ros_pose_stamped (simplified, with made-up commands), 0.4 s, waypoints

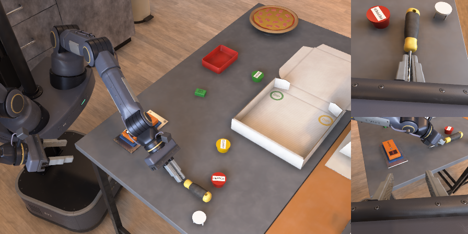R 411 -318 160, 57 68 -47, 77 -64 0, 60. L 735 -192 18, 72 -25 -64, -32 -95 0, 5. Camera 1039 -834 1085, -29 61 -74, 92 39 -4
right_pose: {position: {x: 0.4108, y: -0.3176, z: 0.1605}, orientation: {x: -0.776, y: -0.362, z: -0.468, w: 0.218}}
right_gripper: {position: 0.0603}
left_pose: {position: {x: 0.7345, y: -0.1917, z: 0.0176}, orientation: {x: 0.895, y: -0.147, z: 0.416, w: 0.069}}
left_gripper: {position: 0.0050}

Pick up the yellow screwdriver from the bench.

right_pose: {position: {x: 0.4165, y: -0.3016, z: 0.1657}, orientation: {x: -0.753, y: -0.404, z: -0.478, w: 0.205}}
left_pose: {position: {x: 0.7338, y: -0.1906, z: 0.0420}, orientation: {x: 0.894, y: -0.151, z: 0.416, w: 0.072}}
left_gripper: {position: 0.0003}
